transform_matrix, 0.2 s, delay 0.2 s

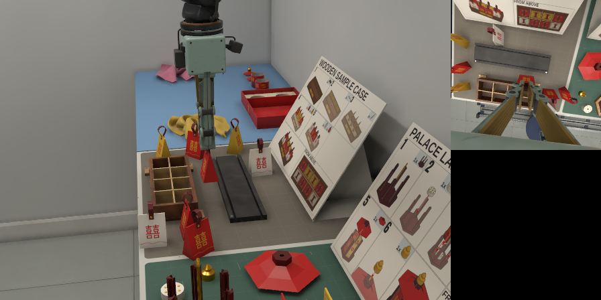R 765 383 169, 0 -1 -100, 3 -100 1, 10. Camera 644 -803 651, 12 91 -40, 99 -15 -3
matrix: 1.000 0.026 0.005 0.765 0.026 -1.000 -0.008 0.383 0.005 0.008 -1.000 0.169; gripper: 0.010

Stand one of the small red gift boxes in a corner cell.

matrix: 1.000 0.015 -0.004 0.729 0.015 -1.000 0.000 0.476 -0.004 0.000 -1.000 0.172; gripper: 0.009
